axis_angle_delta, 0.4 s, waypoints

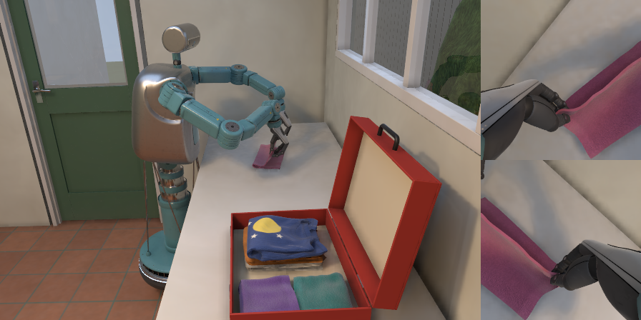R 506 -175 73, -44 10 -89, 87 -20 -45, 0, tips 16 38 125, 23 50 125, 5 51 126. L 558 59 73, -44 8 -89, -88 17 45, 0, tips 16 -41 123, 24 -54 125, 4 -52 124. Base. Camera 293 -1876 749, 3 92 -38, 100 -5 -5

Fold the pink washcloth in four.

right position: 1.0 -0.2 -2.1; rotation: 0.22 0.98 0.01 2.8; thumb: 0.2 2.8 -1.2; index: -0.4 -1.7 -0.8; middle: 0.0 -0.7 -0.5
left position: 1.0 -0.1 -2.1; rotation: 0.30 0.95 0.02 2.6; thumb: 0.2 -2.0 -0.8; index: -0.4 1.4 -0.6; middle: 0.0 0.6 -0.3
base: 0.0 0.0 0.0
